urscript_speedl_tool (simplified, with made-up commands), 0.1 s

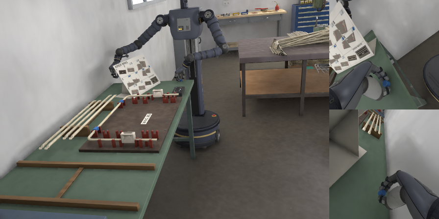R -505 661 2542, 0 100 0, -56 0 -83, 11, tips 15 32 124, 24 58 125, 7 59 125, -10 43 56, -22 42 51. L 59 746 2513, 0 100 0, 98 0 -21, 15, tips 15 -29 125, 23 -59 126, 7 -60 126, -10 -40 66, -21 -39 59. Base. Camera 1562, -4 37 93, 99 11 0

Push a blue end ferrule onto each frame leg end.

right: speedl(in_tool([0.000, 0.000, -0.110, 0.00, 0.00, 0.00]), a=5)
right: rq_move(255)
right: set_thumb([0.000, 0.000, 0.000])
right: set_index([0.000, 0.000, 0.000])
right: set_middle([0.000, 0.000, 0.000])
right: set_ring([0.000, 0.000, 0.000])
right: set_little([0.000, 0.000, 0.000])
left: speedl(in_tool([0.000, -0.002, -0.050, 0.00, 0.00, 0.00]), a=5)
left: rq_move(227)
left: set_thumb([0.011, -0.036, -0.008])
left: set_index([0.001, -0.039, -0.012])
left: set_middle([-0.010, 0.022, -0.010])
left: set_ring([0.000, 0.000, 0.000])
left: set_little([0.000, 0.000, 0.000])
set_base([0.000, 0.000, 0.00])
